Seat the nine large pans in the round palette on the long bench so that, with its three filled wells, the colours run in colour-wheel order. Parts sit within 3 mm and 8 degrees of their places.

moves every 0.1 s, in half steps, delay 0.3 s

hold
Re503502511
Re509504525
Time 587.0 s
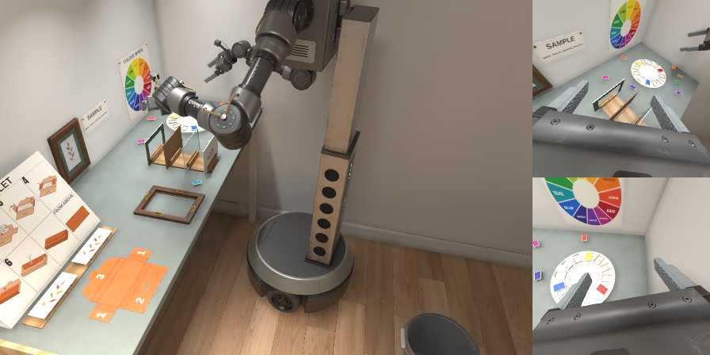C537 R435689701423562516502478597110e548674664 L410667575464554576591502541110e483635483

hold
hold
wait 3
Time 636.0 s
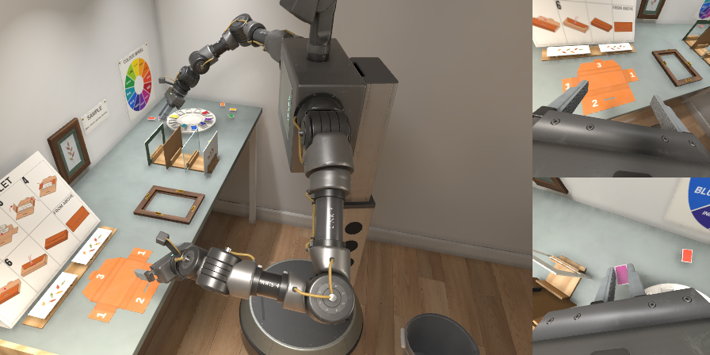C537 R393714639441577474459500591021e485625666 L436705426434554552563502577110e541673375

R586506577500508500500
R585510574500508500500
R584514576500506500500
R580522571500506500500
R574532566500506500500
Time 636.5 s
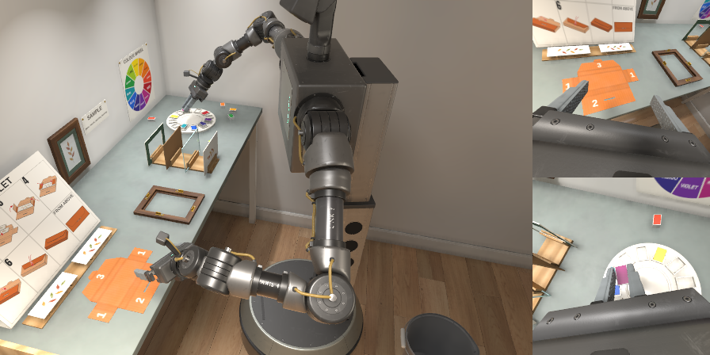C537 R416714658440577477464500593021e509624675 L436705426434554552563502577110e541673375

R552540547500504500500
R530542528500504500500
R512532511
R505520503
R501508498
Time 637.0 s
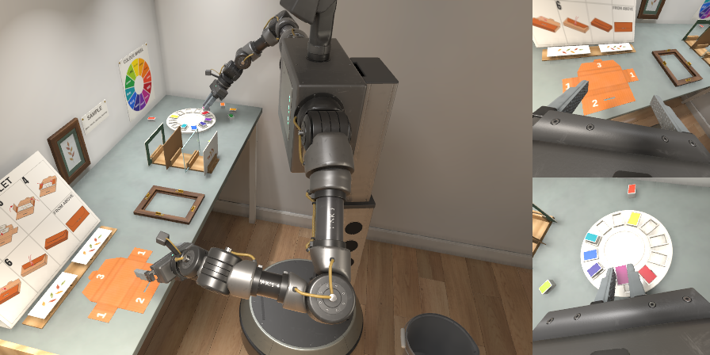C537 R435721675439576480469500595021e523624678 L436705426434554552563502577110e541673375

hold
R500500500
hold
hold
R499506502501498498500
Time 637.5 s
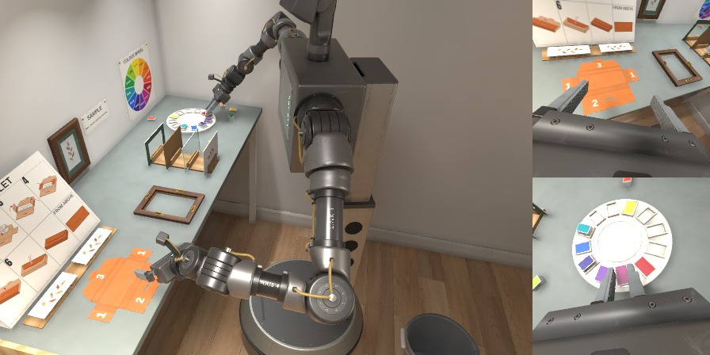C537 R437726677439576481470500595021e521625677 L436705426434554552563502577110e541673375

R499514502
R499518502
R500518500
R500518500
R500514500
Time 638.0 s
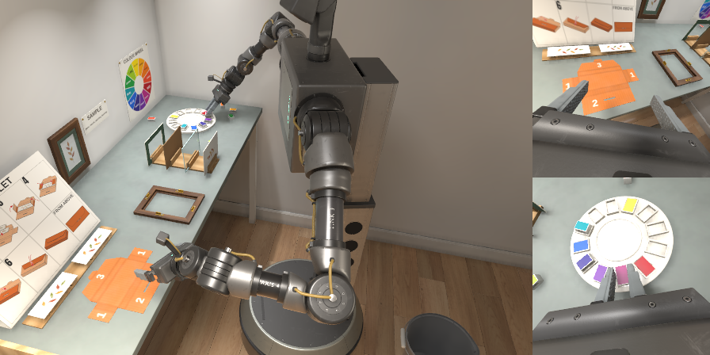C537 R437728677439577480469500595021e519625677 L436705426434554552563502577110e541673375

R500508500
R500504500500500500510
R500502500500500500500
R500502500
hold
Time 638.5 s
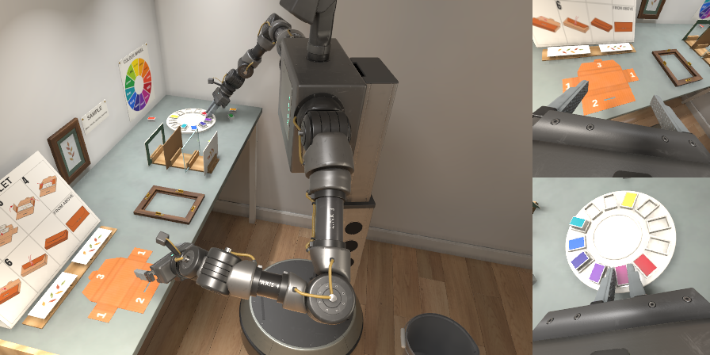C537 R437731677439577480469500595021e516627676 L436705425434554552563502577110e541672375

hold
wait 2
R500482500500502500500
R504462505501504498500
R526450523502514496500
R552450542502524492509
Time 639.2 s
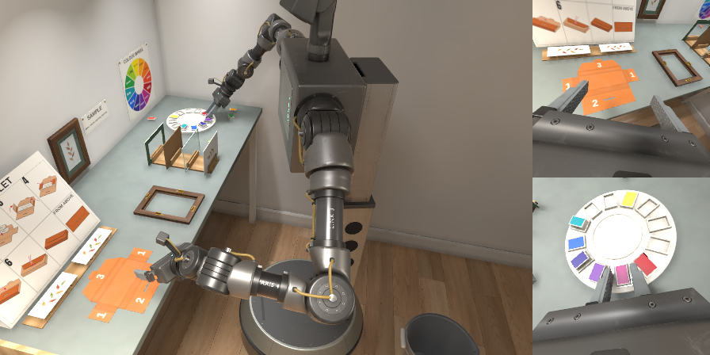C537 R437731677439577480470500595031e516627676 L436705426434554552563502577110e541673375

R574466561501530489500
R583484573501532489500
R584502576501532489500
R578512570501530489500
R559524551500524491500
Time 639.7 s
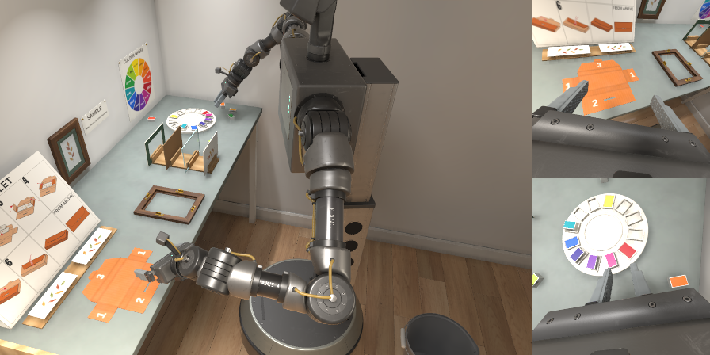C537 R448720686441581492487500599039e532622678 L436705425434554552563502577110e541673375

R538532535501518494500
R516530516
R506520506
R500510500
hold
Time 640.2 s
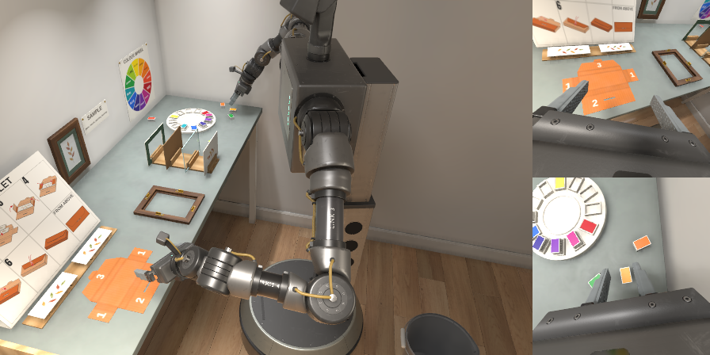C537 R464725700447585505509500600040e540620678 L436705426434554552563502577110e541673375

hold
hold
hold
R500512500498502499500
R502524501
R500528500e467504502
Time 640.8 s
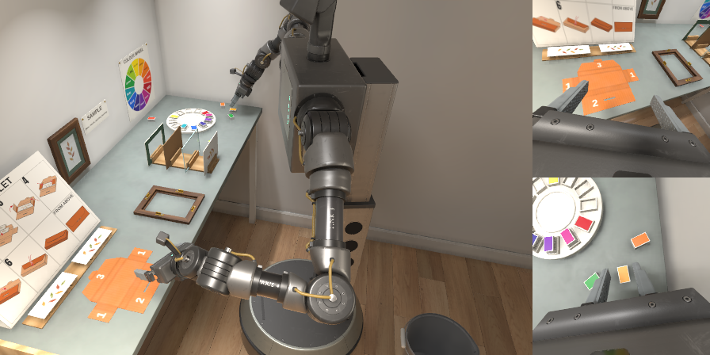C537 R464727700447585505509499600040e538621678 L436705426434554552563502577110e541673375

R500526500500500500494e465502501
R500520500
R503512499
R503504499
hold
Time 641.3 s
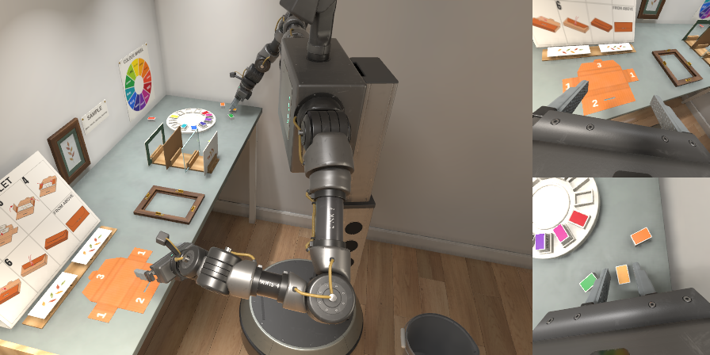C537 R464732700447585505510500600040e533622678 L436705426434554552563502577110e541672375

hold
R500500500500500500484
hold
R500500500
hold
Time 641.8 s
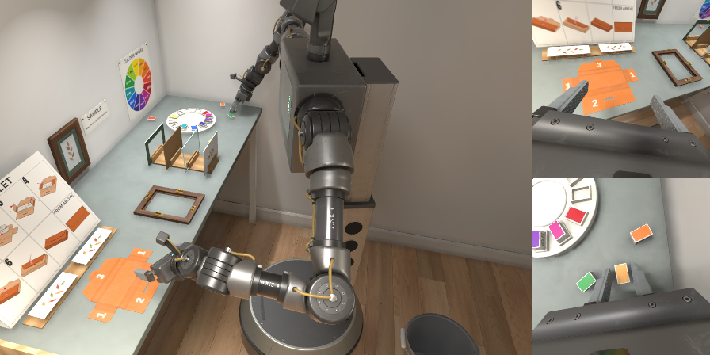C537 R464734700447585505510500600034e531622678 L436705426434554552563502577110e541673375

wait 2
R498480499500502500504
R496458500500504500500
R480438496500512500500
R458430489500520500500
R427438483500526500500
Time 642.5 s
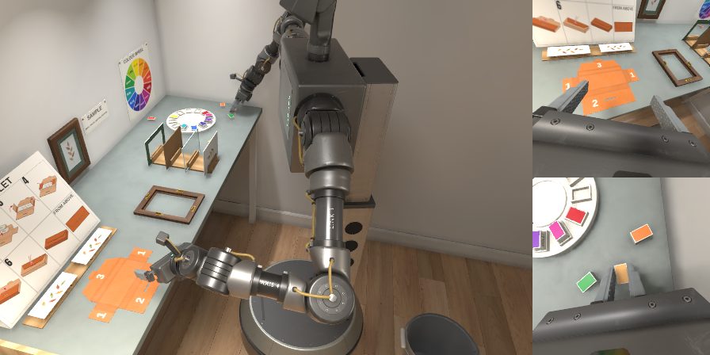C537 R464733700447585505510500599021e532622678 L435705426434554552563502577110e541673375

R405454478500528500500
R391472474500528500500
R388484475500528500500
R388492475500528500500
R391498474500528500500
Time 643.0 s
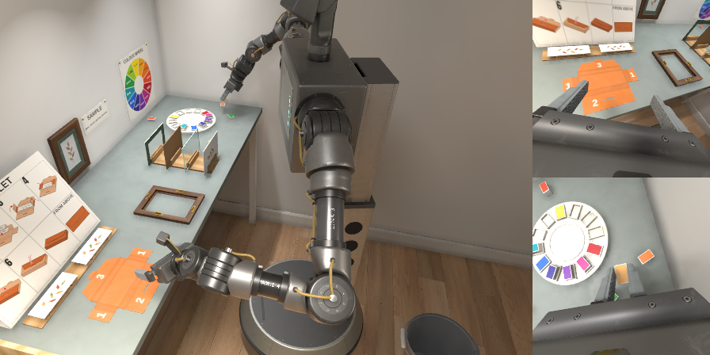C537 R451718697449585514528500596021e534619678 L436705425434554552563502577110e541673375

R391504474500530500500
R391508474502530501500
R394516476503528499500e379524454
R407524478501524498500e386524446
R431532485500520500500e411524451
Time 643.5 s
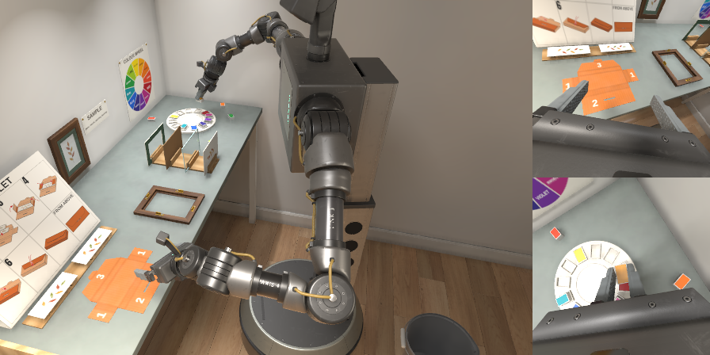C537 R422716691454585526551501586021e508625675 L436705426434554552563502577110e541673375

R458538489500514500500
R483532498502508501500
R496520500
hold
hold
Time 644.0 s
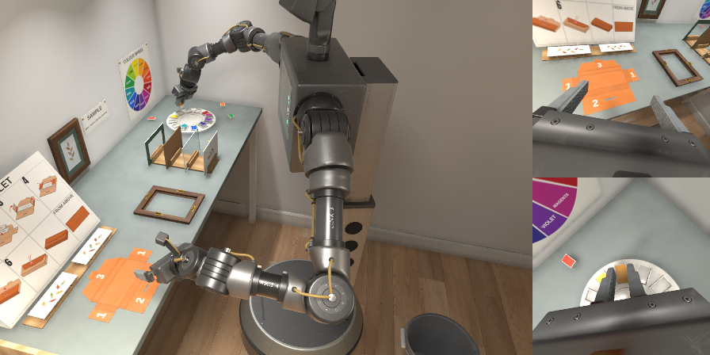C537 R400724687461585536568500573021e481633662 L435705426434554552563502577110e541672375

hold
hold
R502506501500498500500
R503514499
R503518499
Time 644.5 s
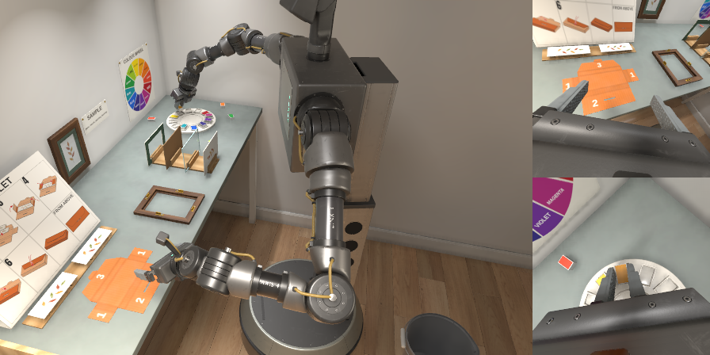C537 R400726687461585536568500573021e481634662 L436705426434554552563502577110e541672375

R500518500
R500516500
R501514498
R501508498
R500504500500500500510
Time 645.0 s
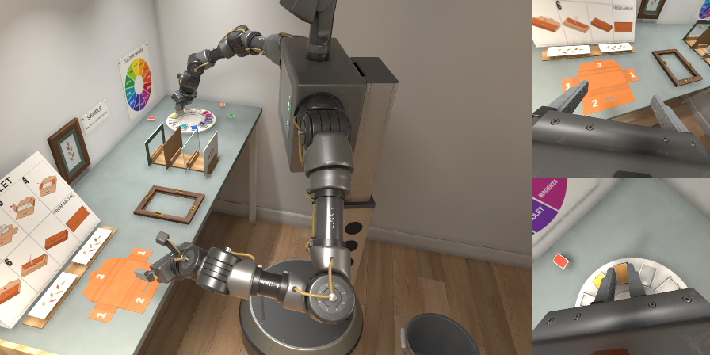C537 R401729687461585536568500574021e480635662 L436705426434554552563502577110e541672375

hold
hold
hold
hold
hold
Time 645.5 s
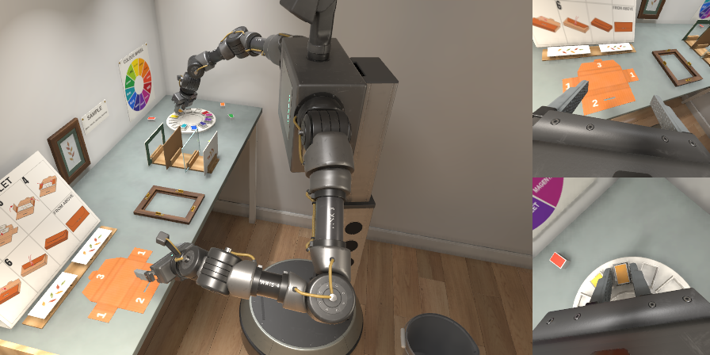C537 R401731687461585536568500574031e480637661 L436705426434554552563502577110e541672375

hold
R500482500500498500500
R498466499500496500500
R489458494503486504500
R477460487505476507509
R462466482508470511500
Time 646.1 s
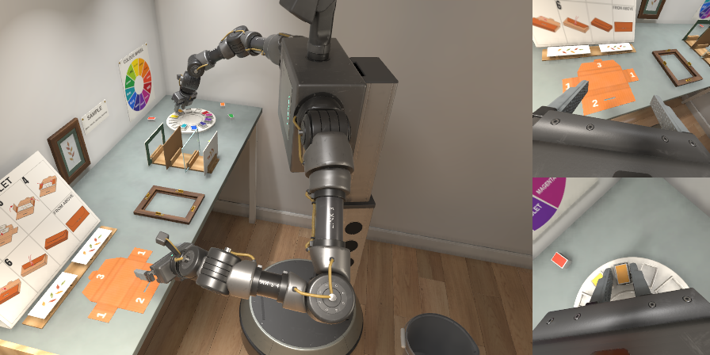C537 R401729687461585536567500574031e480636661 L435705426434554552563502577110e541672375

R451476478508466511500
R445486475506464510500
R445492475505464512500
R446496473504466514500
R446500470504466514500
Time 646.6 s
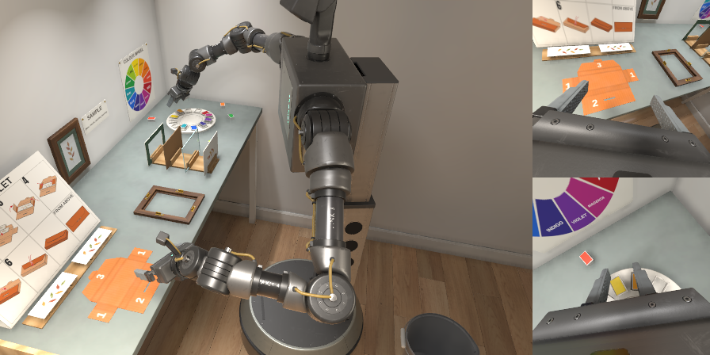C537 R392720683447580529548500588040e483632664 L436705426434554552563502577110e541672375

R445504472504466514500
R444506474501464514500
R448510474499466513500
R453514477500470512500
R467522482501476510500
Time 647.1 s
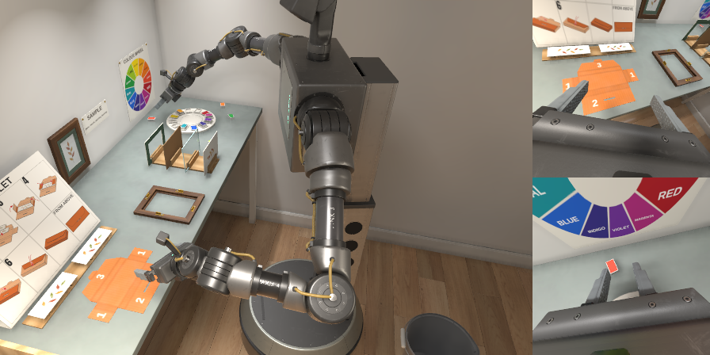C537 R378720676432572513518500598040e479636660 L436705426434554552563502577110e541672375

R477526487501484507500
R489522494500492504500
R496514498
R502508501
hold
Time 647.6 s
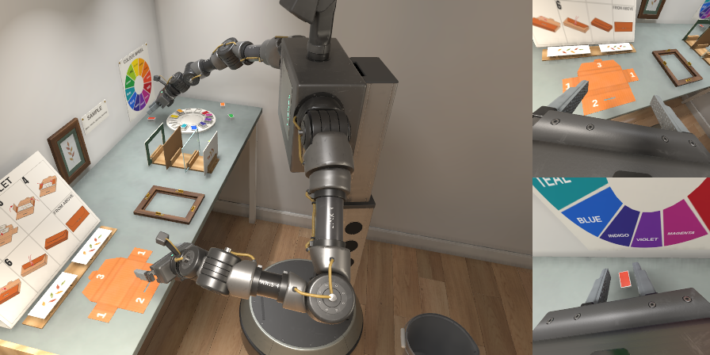C537 R368725671425566497496500600040e471646652 L436705426434554552563502577110e541672375

hold
hold
R502512501
R502524501
R500530500
R499528502502500501494
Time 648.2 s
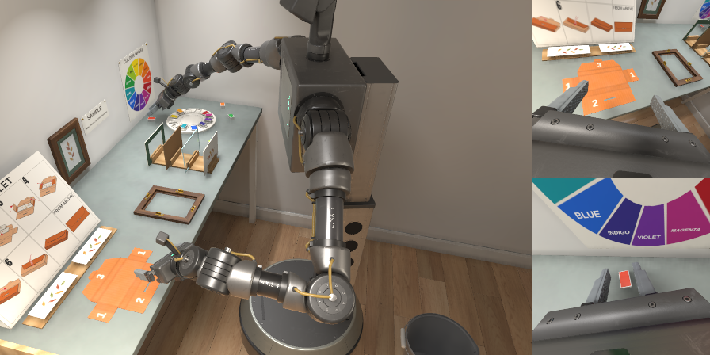C537 R368727671425566497496500600040e470648650 L436705426434554552563502577110e541672375

R500522500
R502512501
R502504501
hold
hold
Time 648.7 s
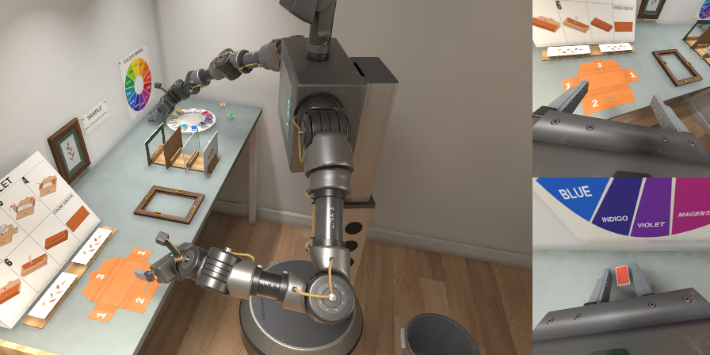C537 R368733671425566497496500600034e469655645 L435705426434554552563502577110e541672375

R500500500500500500484
hold
hold
hold
hold
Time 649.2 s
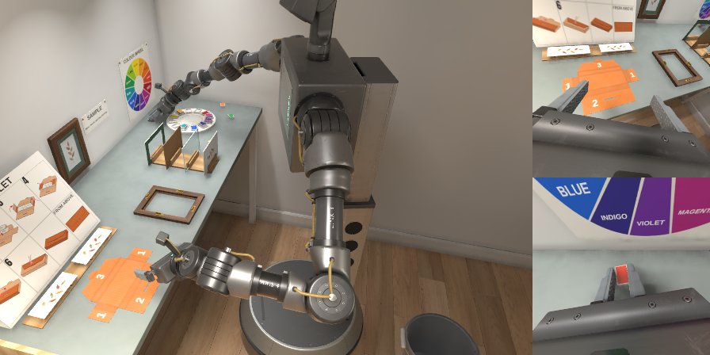C537 R368734671425566497496500600022e469655645 L436705426434554552563502577110e541672375

hold
R500484500500502500504
R500468500500506500500
R505458503498516499500
R511460504498526499500e520444543
R518460508500534500500
R526464512500536500500
R532468513500538500500
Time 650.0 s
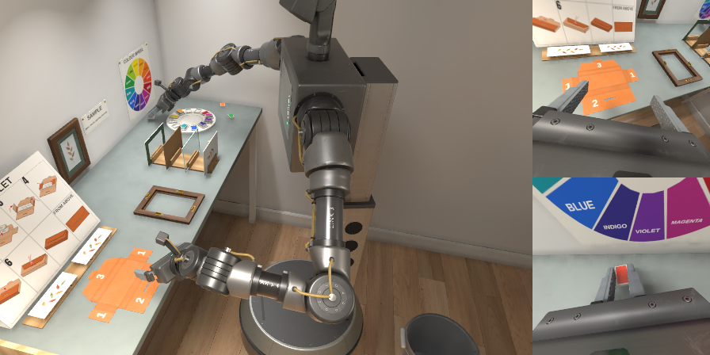C537 R369729671425566501501500600021e471649650 L435705426434554552563502577110e541672375

R537476516500538500500
R540480518500538500500
R541484520501538498500
R540490518499538497500
R542492519498538499500
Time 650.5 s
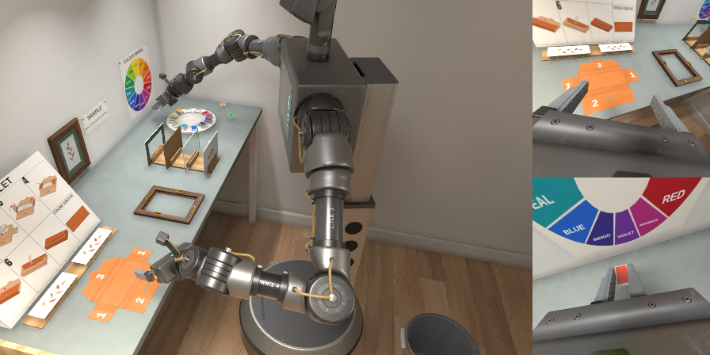C537 R376720674429566525533500594021e478639659 L436705426434554552563502577110e541673375

R542494519500538500500
R544496520501538498500
R544498520501540498500
R544500520500540500500
R543500517500538500500
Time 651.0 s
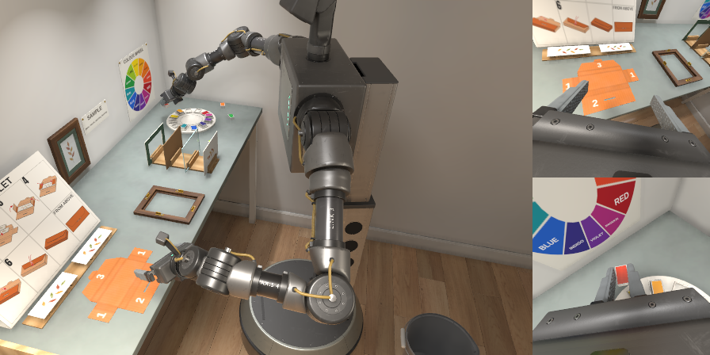C537 R387717679441566547563500578021e481637662 L436705426434554552563502577110e541673375

R542500519500538500500
R544500520501538498500
R544502520501540498500
R544504520501540498500
R544506520500540500500
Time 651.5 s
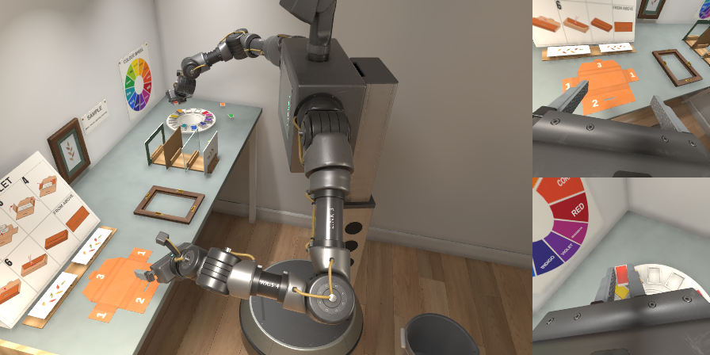C537 R398717684460566564585501552021e478638660 L436705426434554552563502577110e541673375

R544506520500538500500
R545506518498538499500
R545508518499538497500
R543510517501538498500
R539514517500538500500
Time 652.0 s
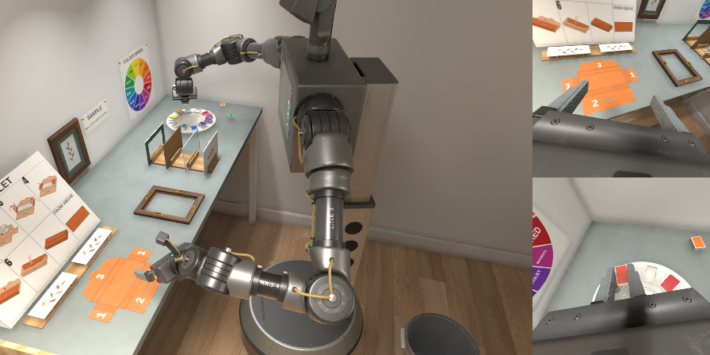C537 R410717689484566574598501520021e473642655 L436705426434554552563502577110e541673375

R535518515500534500500
R526522510500526500500
R517524507500518500500
R509522505500510500500
R502516501
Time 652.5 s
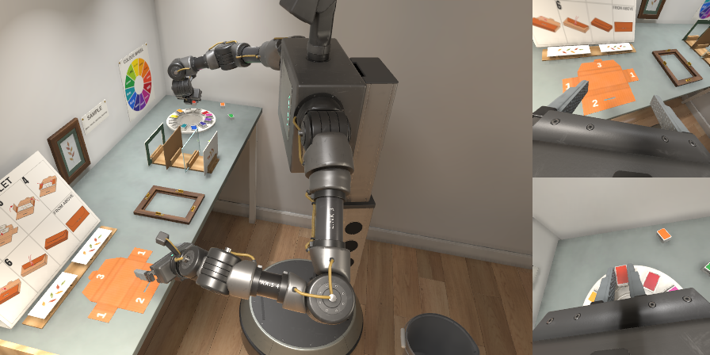C537 R420721693510566574599500487021e467647648 L436705426434554552563502577110e541673375

R500508500
R500502500500500500500
hold
hold
hold
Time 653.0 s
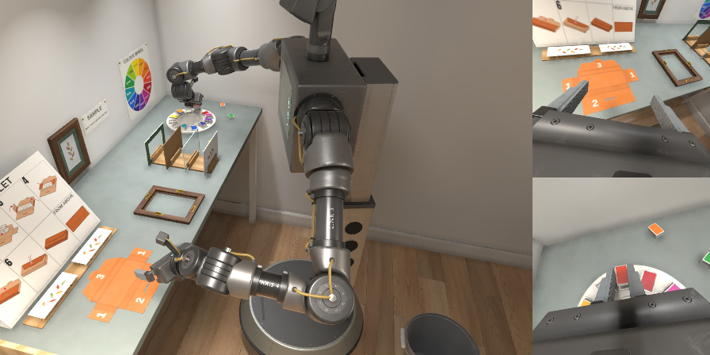C537 R423725694516566573598500478021e465650644 L436705426434554552563502577110e541673375

R501506498
R502512496502500501500
R501518498
R500518500
R500516500
R502512501
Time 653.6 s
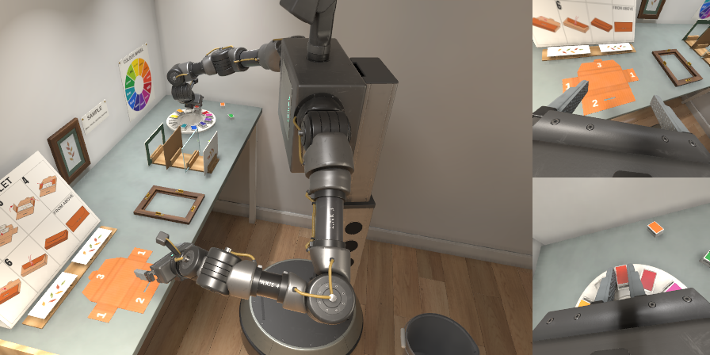C537 R423727694516566574598500478021e465650643 L436705426434554552563502577110e541673375

R502508501
R500504500500500500510
hold
hold
hold
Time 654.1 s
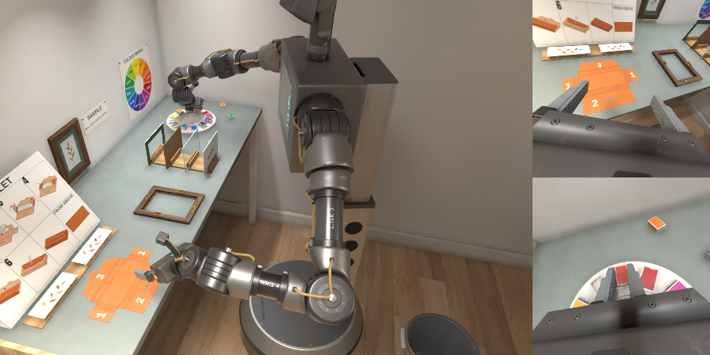C537 R423730694516565574598500478021e464652642 L436705426434554552563502577110e541673375

hold
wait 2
R500484500
R504466502498498499500
R517454514496492500500e534460555
R536454529493484501509
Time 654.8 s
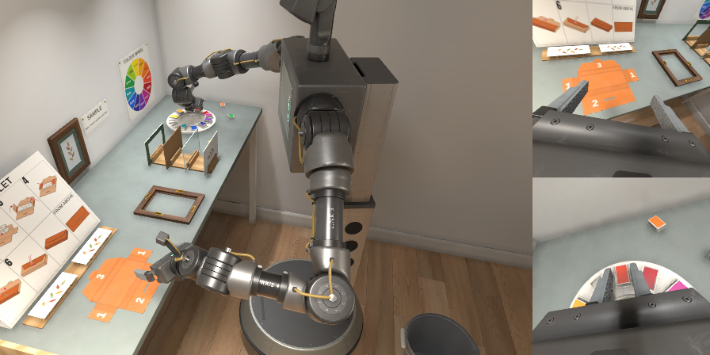C537 R423730694516566574598500478031e464653642 L436705426434554552563502577110e541673375

R556464544490478501500
R567480553488476500500
R574492557488476500500
R572500556488476500500
R569508554488476500500
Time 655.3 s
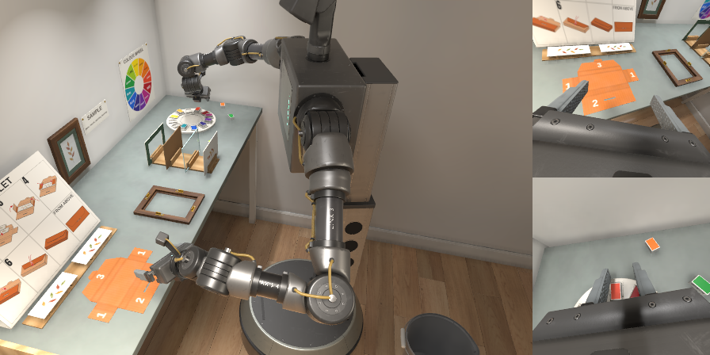C537 R431720700507570572600500491040e476644656 L436705426434554552563502577110e541673375

R563516548489478499500
R547524535491482500500
R527530522494488499500
R511526508
R503518504
